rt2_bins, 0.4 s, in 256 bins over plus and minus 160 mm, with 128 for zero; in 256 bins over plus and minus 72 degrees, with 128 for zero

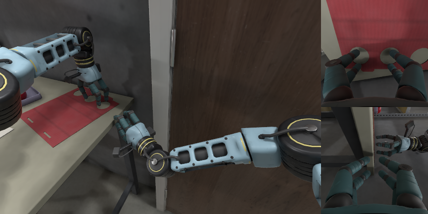R 528 193 3, 69 72 0, 0 0 100, 18, tips 19 -17 131, 19 17 131, -19 17 131, -19 -17 131. L 623 330 25, 0 0 -100, 46 89 0, 63, tips 19 40 131, 19 -40 131, -19 -40 131, -19 40 131. Base. Head 7 37. Camera 140 12 374, 79 9 -61, 12 -99 0

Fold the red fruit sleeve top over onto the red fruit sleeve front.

0 128 128 128 128 128 128 214 128 128 128 128 128 128 128 128 128 128 128 128 128 128 118 128 128 128 110 128 128 128 128 128 128 128 128 128 128 128 128 128 128 128 128 128
